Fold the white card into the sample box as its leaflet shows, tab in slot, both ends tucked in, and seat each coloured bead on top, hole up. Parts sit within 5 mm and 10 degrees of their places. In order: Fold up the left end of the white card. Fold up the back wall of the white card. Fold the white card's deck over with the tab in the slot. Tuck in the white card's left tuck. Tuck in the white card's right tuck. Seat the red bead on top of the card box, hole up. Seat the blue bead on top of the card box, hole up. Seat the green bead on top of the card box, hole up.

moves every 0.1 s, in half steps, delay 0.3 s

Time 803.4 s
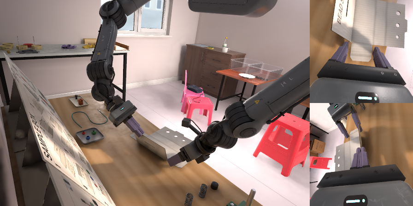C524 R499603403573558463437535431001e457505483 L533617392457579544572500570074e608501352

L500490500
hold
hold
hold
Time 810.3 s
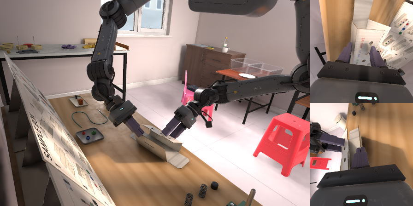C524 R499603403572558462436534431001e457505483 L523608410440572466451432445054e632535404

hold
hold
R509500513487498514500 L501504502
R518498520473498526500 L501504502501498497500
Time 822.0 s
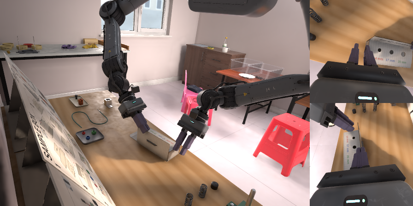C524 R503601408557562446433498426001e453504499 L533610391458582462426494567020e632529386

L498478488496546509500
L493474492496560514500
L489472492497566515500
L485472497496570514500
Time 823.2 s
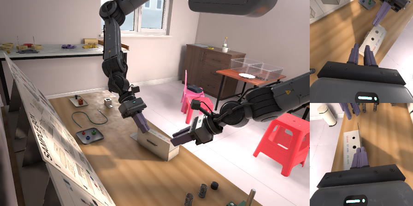C524 R503601408557562446433498426001e453504499 L526596389431565531538496593020e637506360

L485506510500520504500
L488510511
L483516514
L478522521
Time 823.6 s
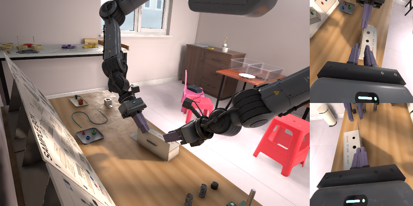C524 R503601408557562446433498426001e453504499 L521595392440561552567502574020e624505355

L478522519
L484518516
L491512509
L496508505
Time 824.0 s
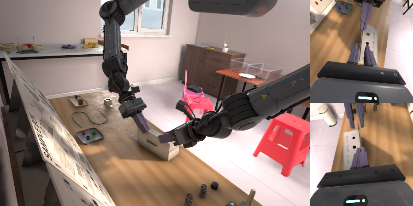C524 R503601408557562446433498426001e453504499 L517599396441561553568501573020e618508357

hold
L499500503
hold
hold
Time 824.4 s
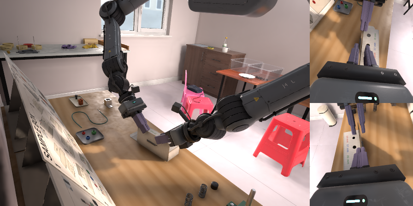C524 R503601408557562446433498426001e453504499 L515602397441561553568502573020e615510359

R501504502500500500519 L500500500500500500480
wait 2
R502502499
hold
R499498498
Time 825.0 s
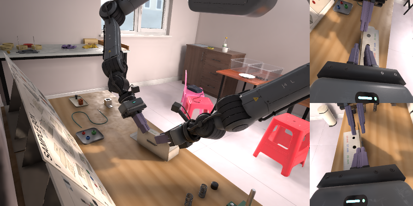C524 R503602408557562446433498426006e453504499 L515601398441561553568502573020e615510359

R500496500
R499488503
R496478505 L500502500
R493470513 L500502500
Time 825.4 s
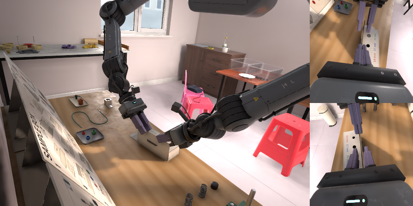C524 R504602408557562446433498426020e453505499 L515601398441561553568502573001e615510359

R489468522502502499500
R483474532504510495500
R476482540506522490500
R474494548511540483500
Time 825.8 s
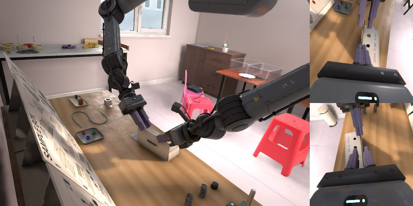C524 R503597409557562446433498426020e451502502 L515601398441561553568501573001e615510359

R471502552516552475500
R469512551519558472500
R467520548517560473500
R470528546517560473500
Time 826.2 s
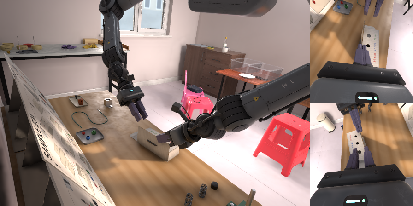C524 R498593418552561440421508440020e450499515 L515601397441561553568501573001e615510359

R472534545518560474500
R475540541518560474500
R477548538517558473500
R482552526518556474500 L501496502
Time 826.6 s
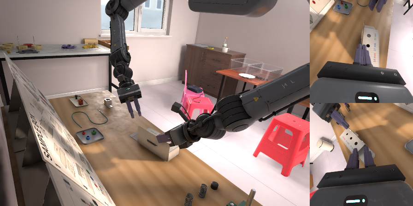C524 R491597429534561428407533483020e454500530 L515601397441561553568502573001e615510359

R491552512517554477500 L501492502
R500544496514548479500 L499490498
R507532485513540482500 L499488498
R511516478509524491500 L500488500
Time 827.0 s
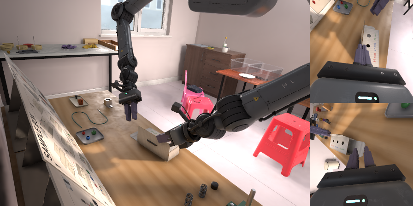C524 R486608437514566426418550529020e460505536 L515601398441561553568501573001e615510359

R513502477503510496500 L500488500
R508500486502502499500
hold
R500498500
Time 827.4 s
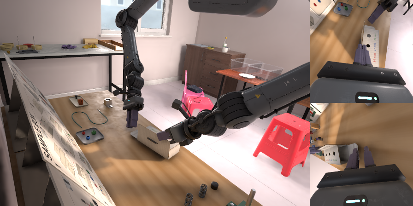C524 R487615434502571430438556555020e465512534 L515599398441561553568502573001e616509358

hold
R502500499
R509500491
R516498484
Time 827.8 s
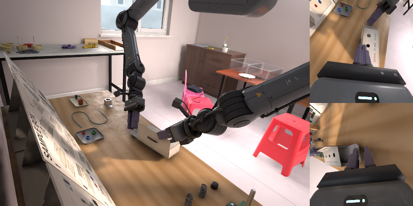C524 R488615433502572431439556556020e466513533 L515598398441561553568502573001e617509358

R516498484
R512498489
R508496493e496500493 L500508500
R506494494 L498516501
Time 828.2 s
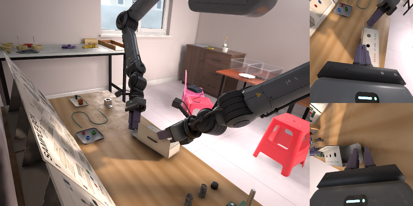C524 R490614431502572431439556556020e466514532 L515598398441561553568502573001e617509358

R504494495 L498516501
R505498497 L498514501
R504506495508500510500
R504512495518500520500
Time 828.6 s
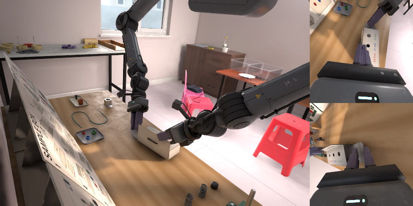C524 R492614429502572431439556556020e466514530 L515600397441561553568502573001e616510358

R506512494522500524500
R504510498526500527500 L501502502
R504508498527500529500 L501502502
R505506497525500530500
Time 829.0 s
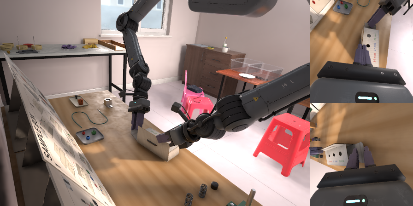C524 R493615428496576435435547560020e467516528 L515601398441561553568501573001e615510359

R506506494524500528500
R510506492525498525500
R510504492521498522500
R508502493517500518500
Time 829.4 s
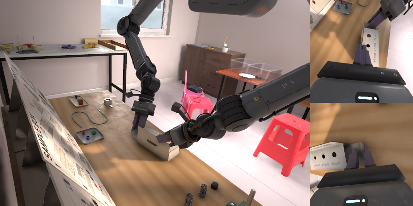C524 R493616428478585452428519567020e470520521 L515601397441561553568502573001e615510359

R504502498511500512500
R500500500503500505500
R495496507494500506500
R487488514488498511500
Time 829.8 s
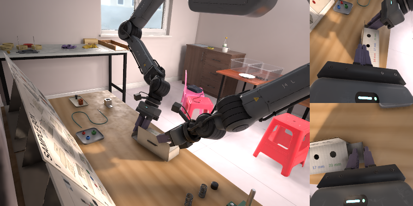C524 R494617427463586465426496567020e473524511 L515601397441561553568502573001e615510359

R487472514491498509500
R488462511
R474474523
R462496535502500504500
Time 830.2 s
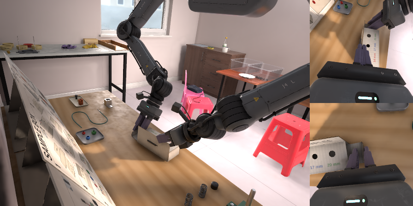C524 R493616428458583463426493567020e471522508 L515601397441561553568502573001e615510359

R473520526
R491536509
R500528500
R504510498
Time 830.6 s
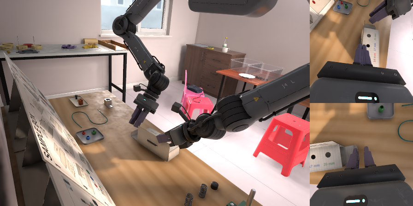C524 R488610433456582462426492567020e465518512 L515601398441561553568501573001e615510359

R508496493
R513490491503500501500
R516488487
R516490487501500502500
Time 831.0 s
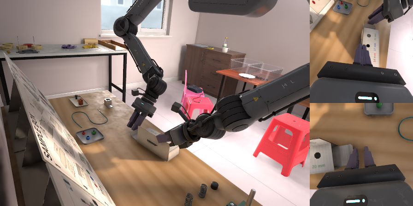C524 R487616434456581462426491567020e467519511 L515601398441561553568501573001e615510359

R512490489500500500500
R512488489496500497500
R512486489493500492500
R513486486492500490500
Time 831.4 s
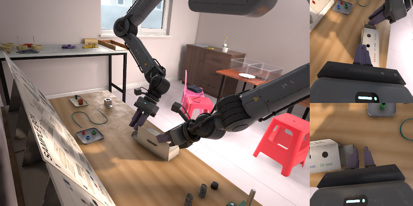C524 R489613432455581463427490567019e468520509 L515601398441561553568501573001e615510359

R514490488490500490500
R514492488490500490500
R512496489491500491500
R512498489493500492500
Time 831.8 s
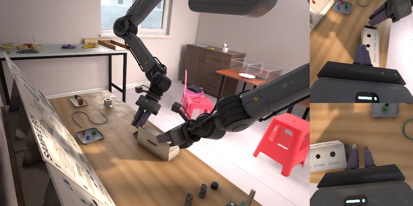C524 R492610429459582461426495567019e467520510 L515601397441561553568501573001e615510359

R511500492494500494500
R510500492
R508500493499500498500
R508498493
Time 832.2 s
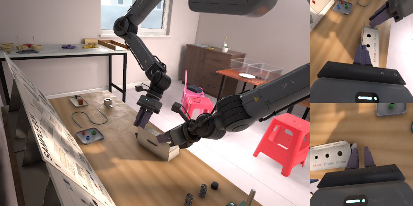C524 R494609427464582455426505568019e467520512 L515601397441561553568501573001e615510359

hold
R500500500
R489498508
R482496517
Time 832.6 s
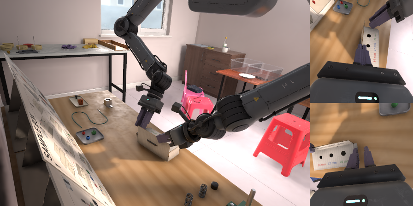C524 R496608425465582454427507568020e468520511 L515601397441561553568501573001e615510359

R486506512
R497516504
R508512493
R513504491
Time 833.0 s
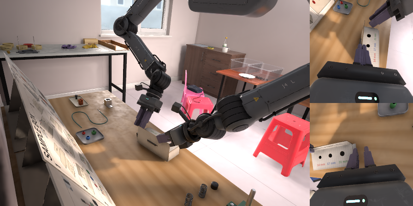C524 R494608427465582454427507568020e466519513 L515601397441561553568501573001e615510359

R514502488
R514502488
hold
hold
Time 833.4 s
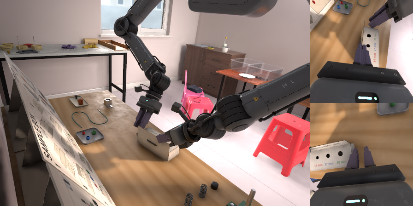C524 R495610427465582454427507568019e468520512 L515601398441561553568501573001e615510359

hold
L500502500498500501523
hold
hold
hold
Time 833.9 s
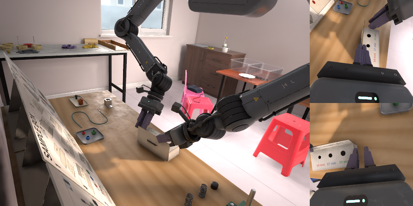C524 R496610425465582454427507568019e468521511 L515601397441561553568501573001e615510359

hold
hold
R492496507 L504492498
R476490518 L513480491502500499500
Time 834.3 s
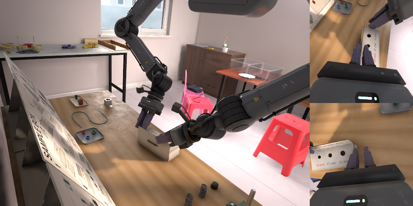C524 R496610425465582454427507568020e468521511 L515602398441561553568502573019e615510359

R454480525497500504500 L523468480503500501500
R435472522495502507500 L534460470504500503500
R421474514494506510500 L544460464504500503500
R412480505493506513500 L548466462504500503500
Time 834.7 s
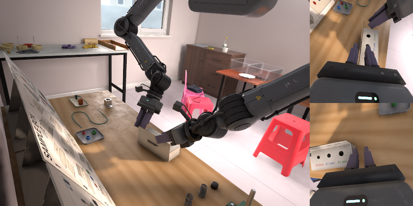C524 R494609427465582454427507568020e467519513 L517600397441561553568502573024e617509358

R404486500494506515500 L552472462504500503500
R402492496493506513500 L552476462504500503500
R406502495493506513500 L550482466
R411508492493506513500 L542490473503500501500
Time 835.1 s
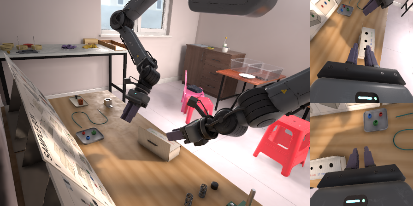C524 R477604430458577452428504570020e461512518 L526591389440559554568501574024e627502354

R427516492496504509500 L527494483
R447524495
R467520498 L500500500501500502500
hold
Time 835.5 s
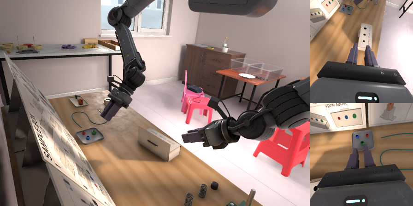C524 R456603429448570450431501573020e458509519 L537587382439557555567500574024e636496353

hold
hold
hold
R486502487498502501503 L500500500
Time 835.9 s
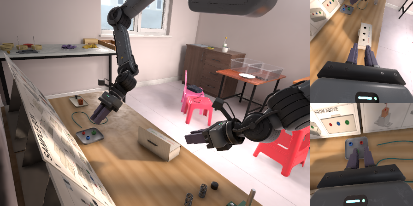C524 R448607428447568450432500573020e458510518 L538587381439556555567501574024e637496353

R470504475
R463512466
R461520467
R470528475
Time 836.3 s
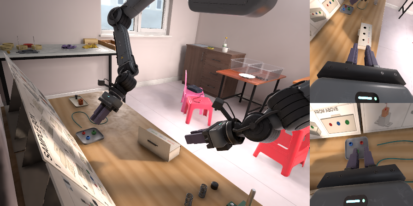C524 R447607428446568450432500574020e458510518 L538587381439556556567500574024e637496353

R481532483
R492524490
R496512497
hold
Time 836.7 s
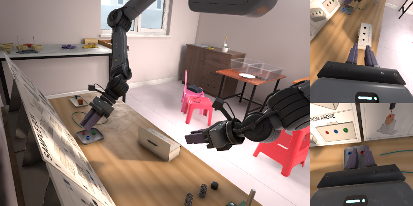C524 R439612421446568450433500574023e460512512 L538587381439556555567501574024e637496353

R498502501
hold
hold
R500500500501500502492
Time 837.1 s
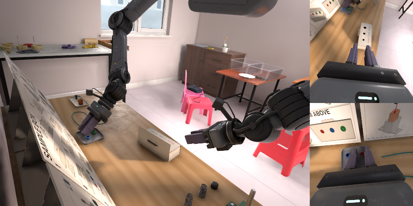C524 R438615420446568450432501574023e461514509 L538587381439556555567501574024e637496353

hold
hold
hold
R500500500500500500494
hold
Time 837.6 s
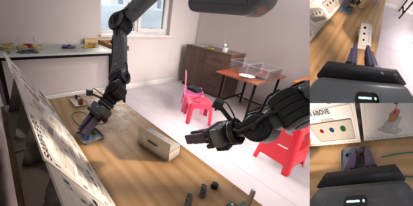C524 R438616419446568450432500574023e461514509 L538587381439556555567501574024e637496353

R502496499
R505480502
R513464507500500500495
R526458513
